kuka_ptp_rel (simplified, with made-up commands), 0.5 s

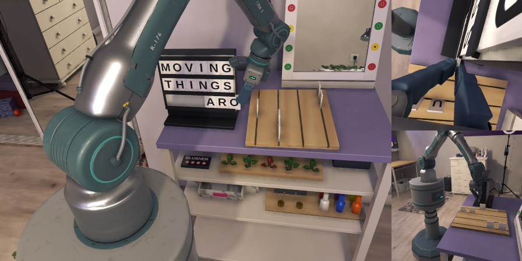R joints 4 44 93 24 54 48, 595 43 88, -12 34 -93, 93 37 1, 3. Torso joints 162. Camera -179 -437 638, 60 54 -58, 61 -79 -11

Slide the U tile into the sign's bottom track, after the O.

PTP_REL {A1 0.13, A2 0.05, A3 -0.14, A4 -0.09, A5 0.14, A6 -0.02}
GRIP(18.0)
